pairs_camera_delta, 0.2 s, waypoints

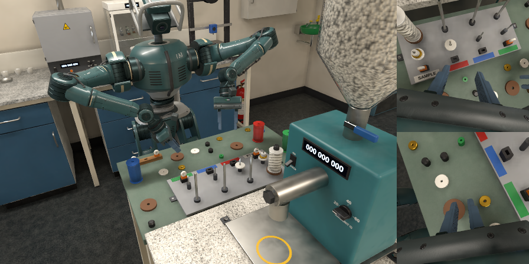R -90 67 1180, 54 67 51, 21 47 -85, 20. L 119 -20 1131, 0 100 -1, -99 0 11, 51. Base. Camera 709, -5 -87 -50

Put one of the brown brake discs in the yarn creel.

R: position x=-4 y=+2 z=+32 rotation rx=+0.6 ry=+1.6 rz=+1.4 grip=+40 | L: position x=-9 y=-20 z=+14 rotation rx=+0.6 ry=-0.1 rz=+0.2 grip=+3 | base forward=+0 left=+0 turn_left=+0.0
